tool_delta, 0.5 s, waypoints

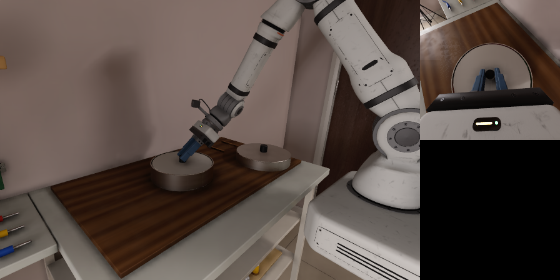R -75 273 692, -65 71 -27, -38 0 93, 21. Camera 357, 1 30 95, 100 -4 0

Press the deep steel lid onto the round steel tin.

R499500501500500502514
